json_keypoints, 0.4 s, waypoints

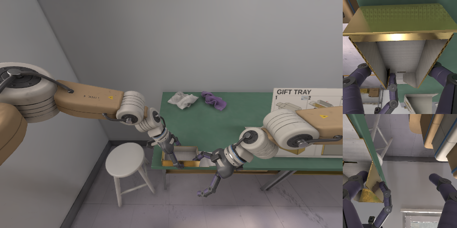R 322 -96 24, 0 57 -82, -100 1 0, 101, tips 0 -60 145, 0 58 146. L 401 -38 21, 0 -50 -87, 100 0 0, 69, tips 0 45 146, 0 -40 146. Base. Camera 121 0 466, 79 1 -61, 1 -100 0
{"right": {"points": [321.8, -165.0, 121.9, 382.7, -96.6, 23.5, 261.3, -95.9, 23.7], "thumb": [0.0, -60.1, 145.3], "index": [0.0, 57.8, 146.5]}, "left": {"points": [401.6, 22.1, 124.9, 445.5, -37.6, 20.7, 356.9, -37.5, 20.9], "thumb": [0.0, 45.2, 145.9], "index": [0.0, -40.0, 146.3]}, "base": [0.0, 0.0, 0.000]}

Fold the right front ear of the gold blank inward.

{"right": {"points": [319.7, -161.4, 122.4, 379.7, -93.2, 23.9, 260.2, -92.6, 24.0], "thumb": [0.0, -59.2, 145.7], "index": [0.0, 56.5, 146.4]}, "left": {"points": [401.6, 20.8, 125.1, 438.3, -38.0, 20.3, 364.2, -37.8, 20.5], "thumb": [0.0, 32.9, 145.1], "index": [0.0, -21.7, 143.4]}, "base": [-0.9, 0.0, 0.000]}
